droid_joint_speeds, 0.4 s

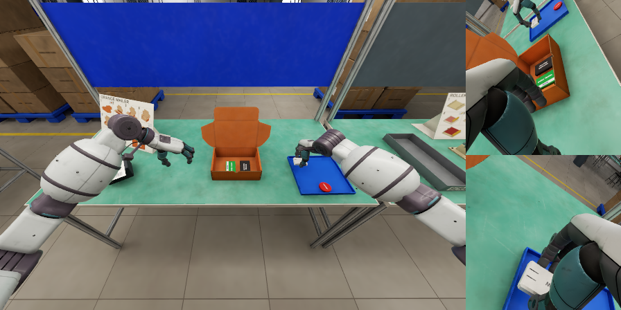R joints 54 55 -44 100 37 -64 43, 746 -366 77, 1 -2 -100, 100 -8 1, 43, tips 21 23 153, 30 87 155, 6 87 154. L joints 46 47 -23 110 75 -78 -44, 648 245 172, 17 4 -98, -26 97 -1, 70, tips 21 -13 153, 30 -104 155, 6 -103 154. Torso joints 514. Base. Head 0 45. Camera 172 -1 689, 71 0 -71, 0 -100 0

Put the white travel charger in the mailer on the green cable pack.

[0.10, 0.03, 0.01, 0.17, 0.05, -0.21, 0.08, 0.76, 0.000, 0.000, 0.000, 0.000, 0.000, 0.000, 0.000, 0.000, 0.000, 0.00, -0.01, -0.01, -0.01, -0.01, 0.00, 0.00, 0.41, 0.000, 0.000, 0.000, 0.000, 0.000, 0.000, 0.000, 0.000, 0.000, 0.003, 0.000, 0.000, 0.000, 0.00, 0.00]
